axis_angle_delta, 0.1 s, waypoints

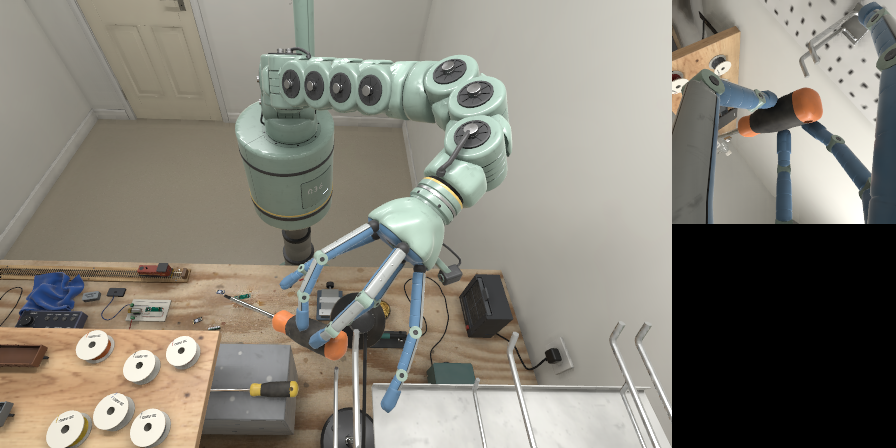R 583 -405 734, -2 -91 -42, -18 -41 89, 31, tips 0 -21 190, 102 -33 189, 14 19 191, -12 17 191, -103 -33 189. Camera 689 -498 1137, -41 44 -80, 70 71 3

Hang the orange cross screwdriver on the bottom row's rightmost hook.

position: 0.2 -0.2 -0.1; rotation: -0.10 0.52 0.85 0.5; gripper: 1.7; thumb: 0.0 2.1 -0.9; index: 0.1 0.0 0.0; middle: -0.3 -2.1 -0.7; ring: 0.5 -1.2 -0.4; little: 0.0 0.0 0.0
